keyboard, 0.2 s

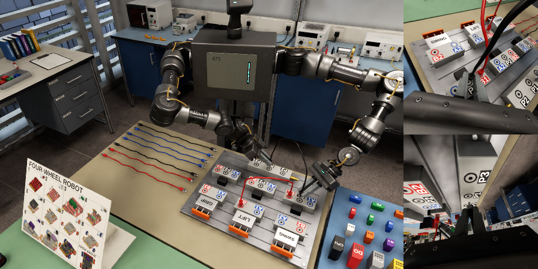R 253 842 859, 69 70 -17, 25 -1 97, 12. L 353 843 684, -71 67 -20, -27 0 96, 13. Base. Camera 940, -3 62 78, 100 4 0

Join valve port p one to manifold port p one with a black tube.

R> f8 x12 L> f8 x13
